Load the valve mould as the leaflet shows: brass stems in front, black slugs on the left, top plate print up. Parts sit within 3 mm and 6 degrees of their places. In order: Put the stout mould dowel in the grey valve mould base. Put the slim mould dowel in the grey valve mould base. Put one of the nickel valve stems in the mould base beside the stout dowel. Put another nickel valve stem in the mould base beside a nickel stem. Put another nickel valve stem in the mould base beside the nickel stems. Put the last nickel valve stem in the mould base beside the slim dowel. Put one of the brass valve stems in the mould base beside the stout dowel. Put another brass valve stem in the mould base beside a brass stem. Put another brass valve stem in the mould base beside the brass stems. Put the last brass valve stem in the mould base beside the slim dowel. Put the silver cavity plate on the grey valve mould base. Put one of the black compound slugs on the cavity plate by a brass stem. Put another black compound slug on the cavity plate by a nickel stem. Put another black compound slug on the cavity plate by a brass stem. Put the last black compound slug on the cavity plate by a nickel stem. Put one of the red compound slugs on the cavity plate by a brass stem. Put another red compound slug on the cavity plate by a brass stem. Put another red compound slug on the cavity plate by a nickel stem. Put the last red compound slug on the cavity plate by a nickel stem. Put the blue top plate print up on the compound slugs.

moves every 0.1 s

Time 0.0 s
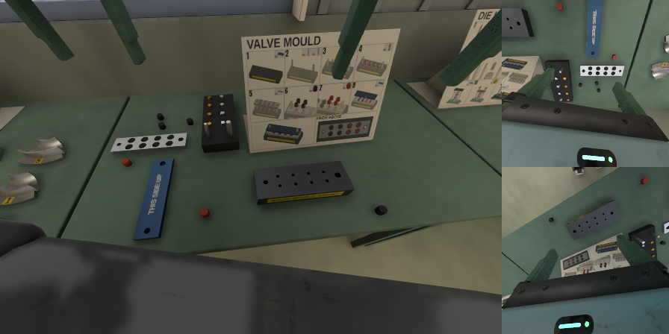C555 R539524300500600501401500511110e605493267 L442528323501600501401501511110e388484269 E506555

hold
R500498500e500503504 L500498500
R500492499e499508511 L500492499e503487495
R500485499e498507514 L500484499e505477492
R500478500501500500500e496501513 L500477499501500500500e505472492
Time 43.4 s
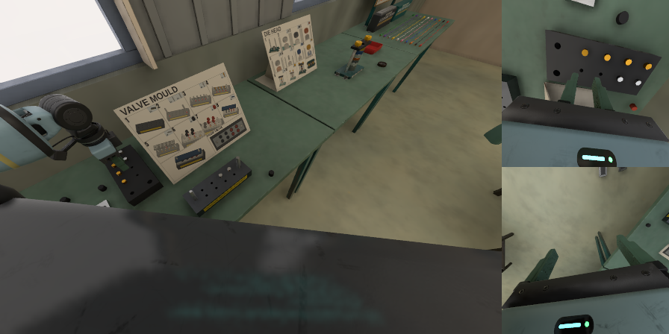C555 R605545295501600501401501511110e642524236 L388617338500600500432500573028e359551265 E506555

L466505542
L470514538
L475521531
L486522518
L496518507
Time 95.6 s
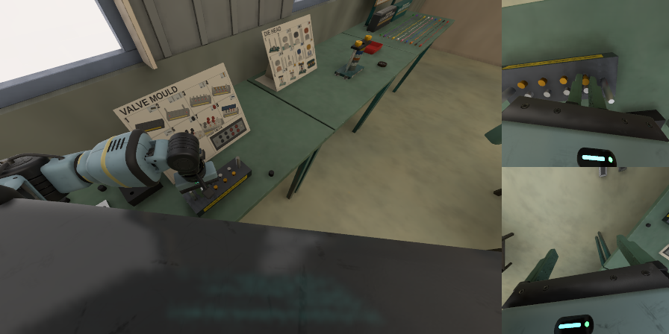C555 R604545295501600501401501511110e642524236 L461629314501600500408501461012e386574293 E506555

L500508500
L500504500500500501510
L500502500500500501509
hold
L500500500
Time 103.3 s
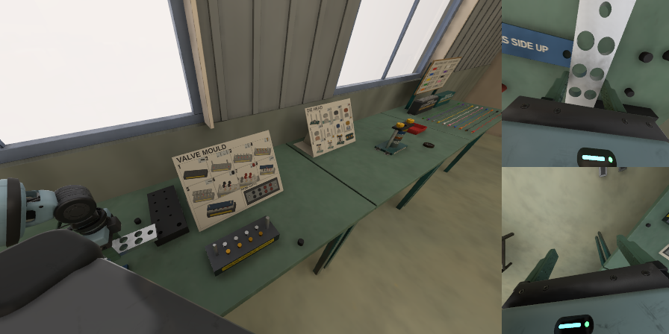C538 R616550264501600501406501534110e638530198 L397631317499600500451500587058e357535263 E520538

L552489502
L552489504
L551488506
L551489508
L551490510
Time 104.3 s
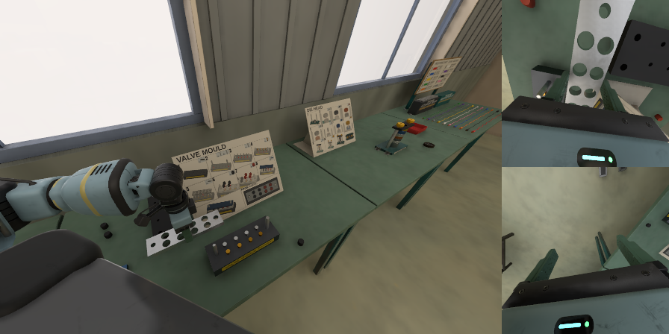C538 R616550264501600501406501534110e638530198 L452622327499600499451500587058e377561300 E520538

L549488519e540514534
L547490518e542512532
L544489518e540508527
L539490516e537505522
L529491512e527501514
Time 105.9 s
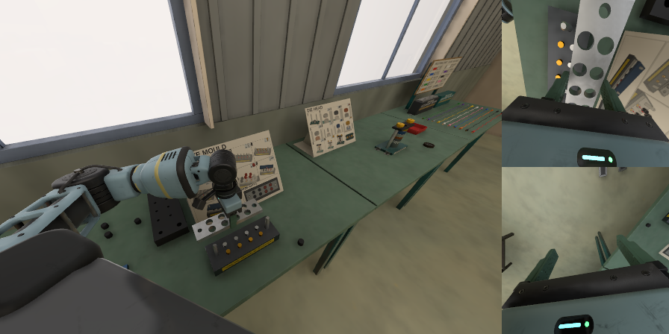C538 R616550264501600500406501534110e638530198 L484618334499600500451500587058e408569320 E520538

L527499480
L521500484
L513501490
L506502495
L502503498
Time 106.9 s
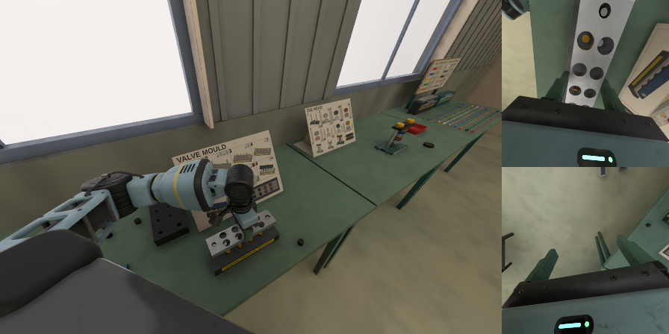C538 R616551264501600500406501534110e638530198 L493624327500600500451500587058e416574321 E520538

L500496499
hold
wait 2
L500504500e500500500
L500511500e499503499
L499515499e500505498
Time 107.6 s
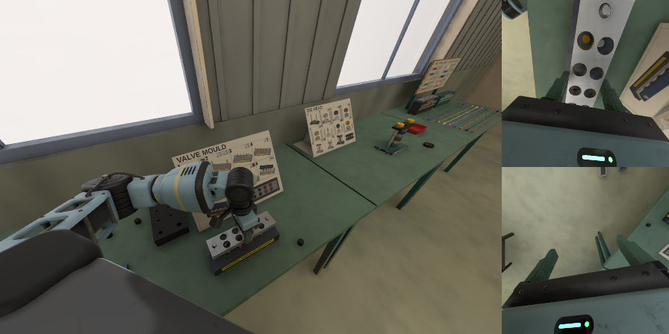C538 R616551264501600500406501534110e638530198 L493627327500600500451500587058e416575321 E520538

L500513499e500505498
L500513500501500500500e501505498
L500513499e501506498
L500508499e501504499
L500506500500500500513e501502500
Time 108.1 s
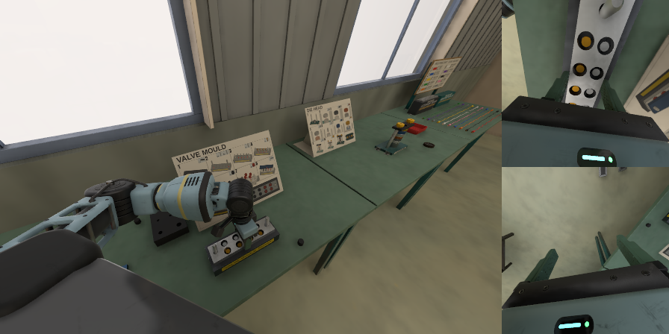C538 R616550264501600500406501534110e638530198 L493636327500600501451500587058e416579319 E520538

L500503500
hold
hold
hold
hold
hold
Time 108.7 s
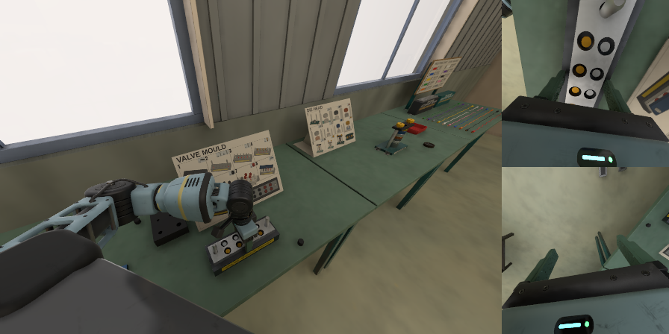C538 R616550264501600500406501534110e638530198 L493636327500600501451500587071e416579319 E520538

L500489500
L498478500500500500497
L489467501
L478464502500500500492
L464470503
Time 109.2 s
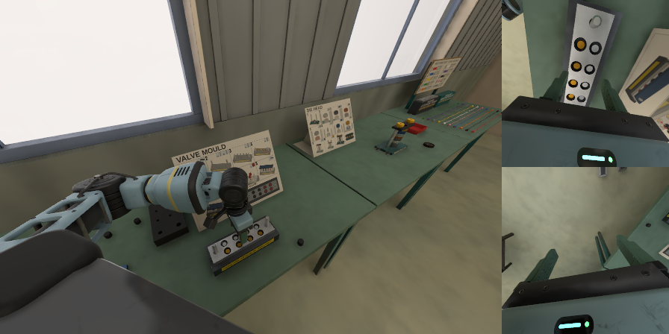C538 R616550264501600501406501534110e638530198 L488624328501600501451499587060e411573320 E520538

L453483504499500501491
L448493504
L447498504500500500491e453483476
L447501504e454482472
L447503504e458483469
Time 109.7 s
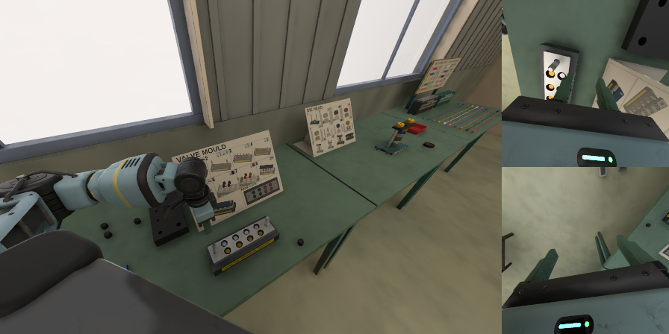C538 R616550264501600501406501534110e638530198 L461620330501600501451500587042e386564308 E520538

L447505503
L447505504
L448504504
L447504504
L447504504
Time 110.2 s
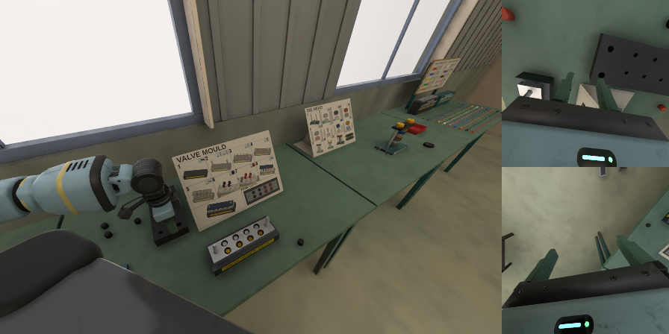C538 R616550264501600501406501534110e638530198 L436622332501600501451500587042e368555290 E520538

L447504504499500501500
L447504504
L448504504
L448504504
L448504504
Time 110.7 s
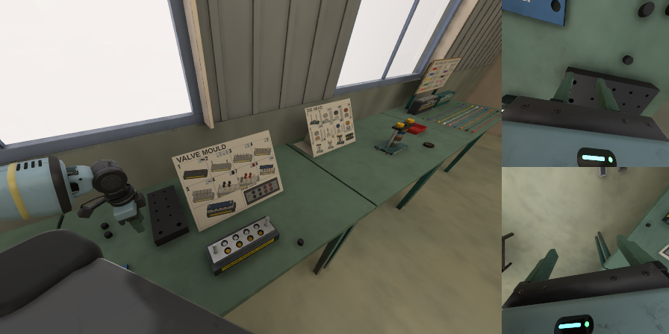C538 R616550264501600501406501534110e638530198 L404625334500600500451500587042e360545276 E520538

L447505504
L447505504e495493484
L448508504
L451511504
L457519503
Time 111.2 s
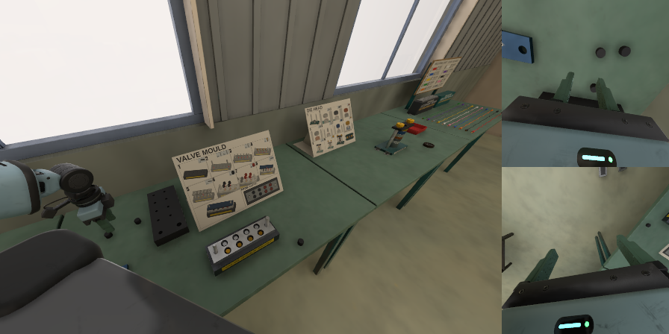C538 R616550264501600501406501534110e638530198 L378628337500600500451500587042e358541269 E520538

L466523503
L481522502
L493517501
L499509500
hold
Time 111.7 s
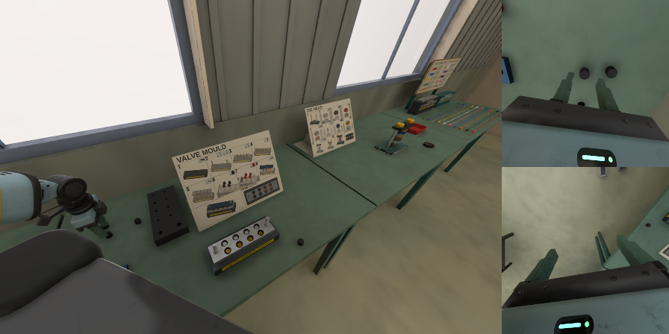C538 R616550264501600501406501534110e638530198 L366639338500600500451500587042e359543272 E520538

hold
L500504499
L500508498
L500512499
L500513500
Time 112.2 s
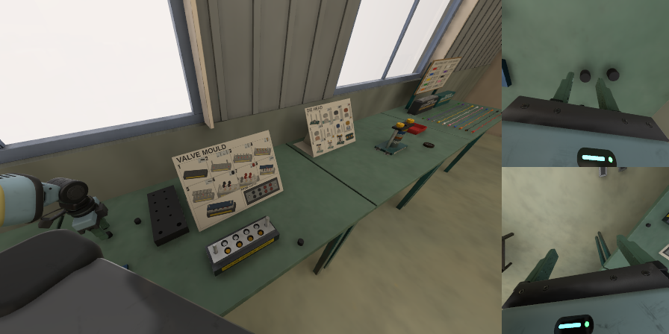C538 R616550264501600501406501534110e638530198 L366642337500600500451500587042e359544273 E520538

L501511500
L500507500
L500504500
hold
L500500500
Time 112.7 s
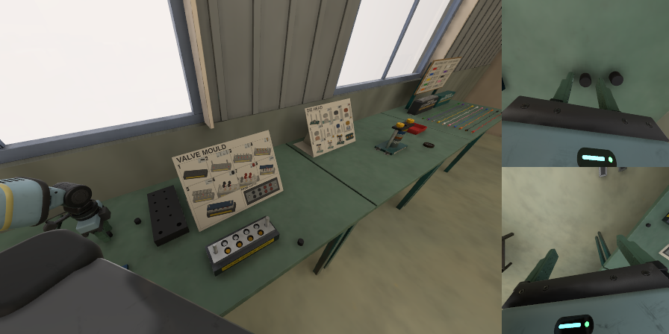C538 R616550264501600501406501534110e638530198 L366646337500600500451500587042e360546274 E520538

L500500500500500500460
L500500500500500500460
L500500500500500500460
hold
hold
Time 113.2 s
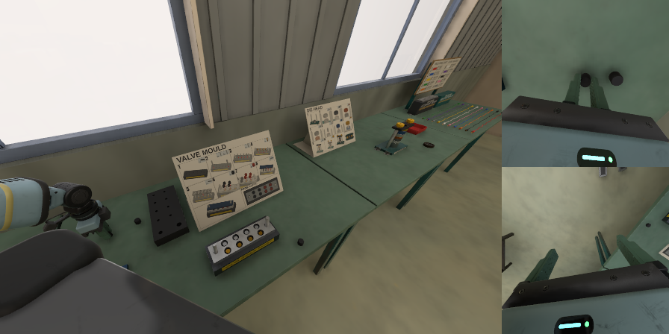C538 R616550264501600501406501534110e638530198 L366646337500600500451500587018e360546274 E520538

hold
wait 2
L500488500
L503476499
L516467498
L531465496
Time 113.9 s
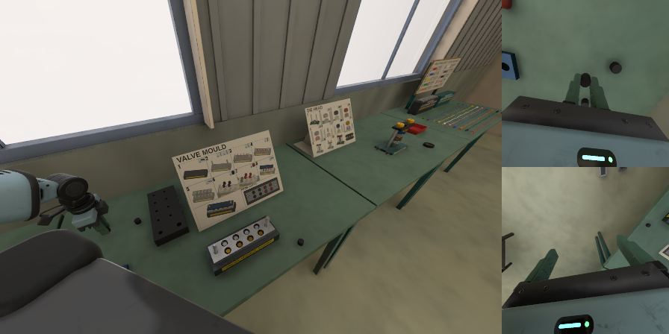C538 R616550264501600501406501534110e638530198 L371635337500600500451500587018e359542271 E520538

L543471495
L550481494
L554489494
L554493494
L555495494
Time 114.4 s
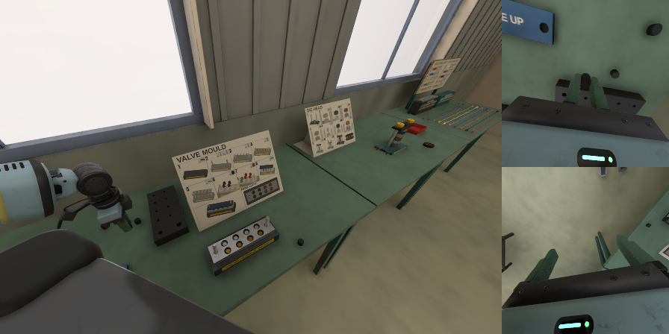C538 R616550264501600500406501534110e638530198 L399626333500600500451500587018e359542272 E520538

L555496494
L555497494500500499500
L556497494
L556497494
L555497494e519521532
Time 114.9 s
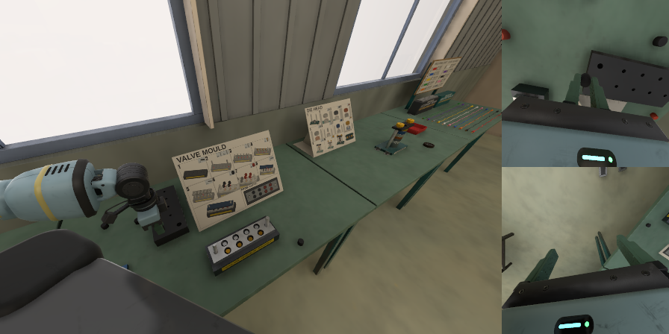C538 R616550264501600501406501534110e638530198 L426624330500600500451500587018e365552285 E520538

L555496494e523520534
L555496494e527521535
L555497493e532522536
L555497493
L556497493500500499500
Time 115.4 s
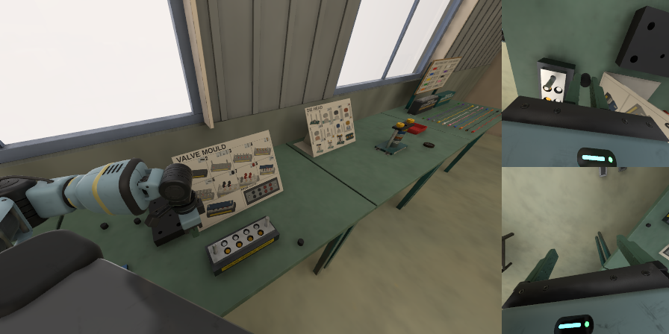C538 R616550264501600501406501534110e638530198 L459622325500600500451500587018e381563304 E520538

L555497494
L555498494
L554502494
L549510494
L541517495e539513512
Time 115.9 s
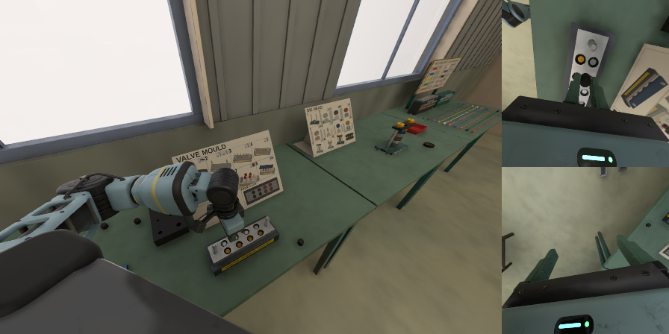C538 R616550264501600501406501534110e638530198 L484623323500600500451500587018e407573318 E520538

L525519496
L509516499
L501510500
L499504500
hold
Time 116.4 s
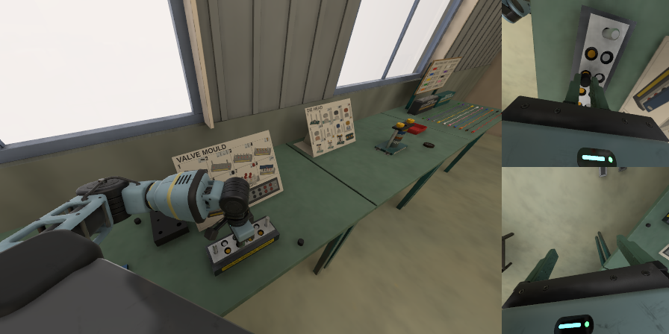C538 R616550264501600501406501534110e638530198 L491630322501600500451500587018e413577319 E520538

hold
L499501499
L499503499
L500505500
L501506501
L500506501
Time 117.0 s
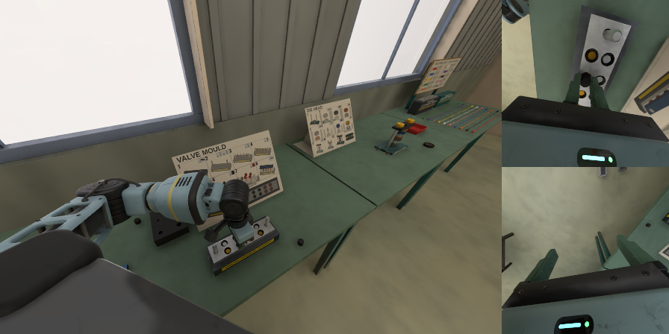C538 R616550264501600501406501534110e638530198 L491632322501600500451500587018e413578319 E520538

L500505500
hold
hold
L500501500
hold
L500501500500500500510
